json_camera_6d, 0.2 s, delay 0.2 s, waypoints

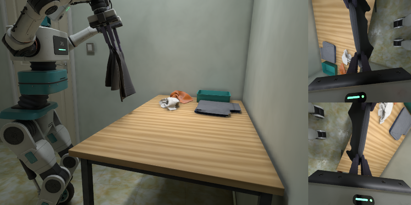R -198 -260 988, 29 93 22, 96 -29 -4, 9. L -201 -296 1153, 29 93 21, -96 29 4, 13. Base. Camera 1120, 2 -98 -22
{"right": {"position": [-0.198, -0.260, 0.988], "rotation": [-0.022, -0.220, 0.975, 0.957, -0.286, -0.043], "gripper": 0.009}, "left": {"position": [-0.201, -0.296, 1.153], "rotation": [0.021, 0.218, -0.976, -0.957, 0.288, 0.044], "gripper": 0.013}, "base": [0.000, 0.000, 0.000]}

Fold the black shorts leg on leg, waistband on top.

{"right": {"position": [-0.199, -0.260, 0.989], "rotation": [-0.021, -0.220, 0.975, 0.956, -0.289, -0.044], "gripper": 0.005}, "left": {"position": [-0.203, -0.296, 1.153], "rotation": [0.022, 0.223, -0.975, -0.959, 0.280, 0.043], "gripper": 0.005}, "base": [0.000, 0.000, 0.248]}
